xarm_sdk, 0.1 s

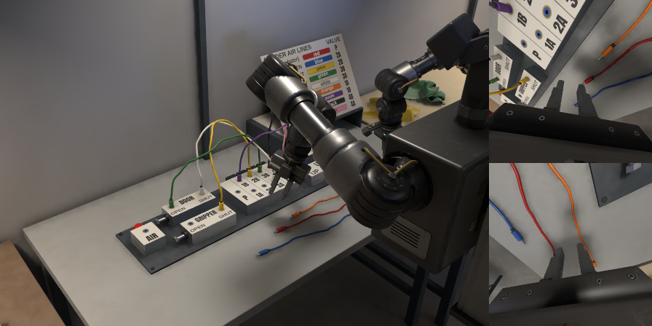R 466 -361 83, 1 -19 -98, 98 -20 5, 26. L 512 115 113, 19 28 -94, -88 -37 -29, 26. Base. Camera -410 987 1002, 66 -53 -53, -63 -78 0
right.set_servo_cartesian([466.3, -361.2, 83.0, 177.2, 10.6, 77.7])
right.set_gripper_position(202)
left.set_servo_cartesian([511.6, 114.8, 113.1, -163.1, 10.1, -64.0])
left.set_gripper_position(202)
base.move(0.0, 0.0, 0.0)

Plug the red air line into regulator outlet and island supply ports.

right.set_servo_cartesian([447.3, -374.7, 82.3, 177.8, 19.3, 78.8])
left.set_servo_cartesian([496.3, 114.2, 105.6, -164.8, 18.5, -70.4])
